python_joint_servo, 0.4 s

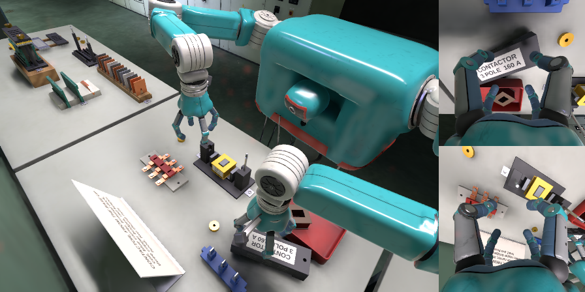R joints 92 47 -71 106 101 -92 -1, 414 -121 168, -1 0 -100, 19 98 -1, 67, tips 0 -40 123, 40 0 123, 0 40 123, -39 0 123. L joints 80 50 -73 106 -90 87 35, 433 165 80, -1 1 -100, 79 -61 -1, 78, tips 0 45 123, 45 0 123, 0 -46 123, -46 0 123. Torso joints 456. Base. Camera 670 288 588, -45 -55 -70, -79 61 3
right.servo_j([1.611, 0.823, -1.233, 1.852, 1.763, -1.613, -0.011])
right.gripper.move(0.067)
right.move_thumb(0.000, -0.040, 0.123)
right.move_index(0.040, 0.000, 0.123)
right.move_middle(0.000, 0.040, 0.123)
right.move_ring(-0.039, 0.000, 0.123)
left.servo_j([1.397, 0.874, -1.268, 1.858, -1.575, 1.526, 0.609])
left.gripper.move(0.078)
left.move_thumb(0.000, 0.045, 0.123)
left.move_index(0.045, 0.000, 0.123)
left.move_middle(0.000, -0.046, 0.123)
left.move_ring(-0.046, 0.000, 0.123)
torso.move(0.456)
base.move(0.000, 0.000, 0.000)

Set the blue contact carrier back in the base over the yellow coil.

right.servo_j([1.469, 0.873, -1.306, 1.659, 1.636, -1.524, 0.054])
left.servo_j([1.446, 0.709, -1.275, 1.408, -1.576, 1.538, 0.330])
left.move_index(0.046, 0.000, 0.123)
